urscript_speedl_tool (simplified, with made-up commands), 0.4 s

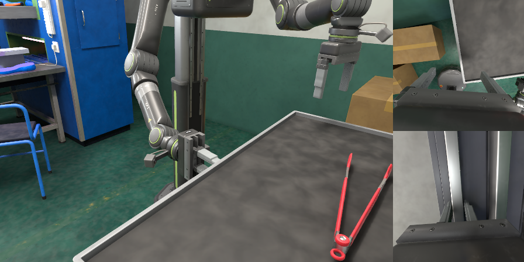R 55 331 521, 65 0 -76, 0 100 0, 27. L 357 199 716, 0 100 0, -81 0 -59, 110. Camera 394, 1 41 91, 100 -2 0

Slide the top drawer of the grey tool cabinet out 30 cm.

right: speedl(in_tool([0.001, 0.000, -0.002, 0.00, 0.00, 0.00]), a=5)
right: rq_move(255)
left: speedl(in_tool([0.000, 0.000, 0.000, 0.00, 0.00, 0.00]), a=5)
left: rq_move(0)
